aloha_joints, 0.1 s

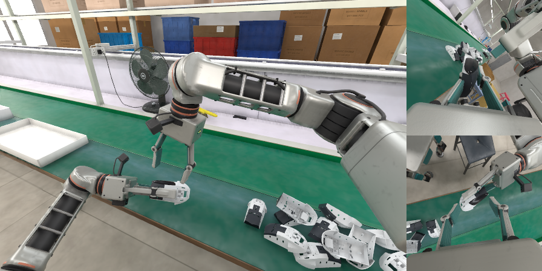R joints 101 30 -77 98 128 -108 -31, 580 -87 245, 12 23 -97, 69 68 25, 82. L joints 56 2 -31 55 -108 111 -77, 573 -79 161, -41 -91 -10, -72 25 64, 14. Torso joints 223. Camera 167 -31 583, 82 -30 -49, -35 -94 0
[0.978, 0.031, -0.534, 0.968, -1.884, 1.940, -1.349, 0.10, 1.764, 0.519, -1.348, 1.717, 2.241, -1.884, -0.538, 0.57, 0.223]

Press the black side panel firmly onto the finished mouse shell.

[1.021, 0.014, -0.552, 0.929, -1.926, 1.947, -1.030, 0.00, 1.659, 0.694, -1.287, 1.871, 2.092, -1.640, -0.317, 0.57, 0.222]
